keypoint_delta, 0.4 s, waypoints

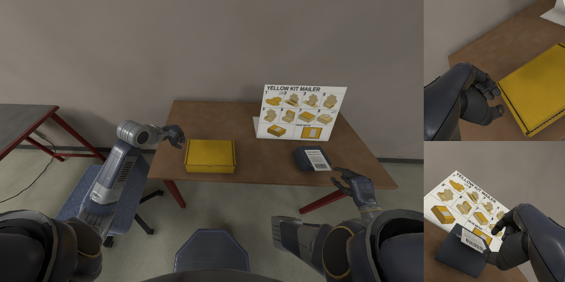R 514 549 255, -2 58 81, -2 -81 58, 17, tips 15 24 124, 15 69 125, 6 44 74, -10 40 66, -22 39 59. L -138 501 382, 26 97 0, -18 4 -98, 16, tips 15 -31 125, 21 -62 126, 4 -62 125, -12 -63 122, -28 -65 109. Base. Head 0 52. Camera 664, 0 78 62, 100 0 0

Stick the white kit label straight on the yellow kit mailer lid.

R498544532500486512500483507t500500500i500501500m500500500r500500500l500500500 L500500500501500505500501496t500500500i500500500m500500501r500500500l500499500 B500500500
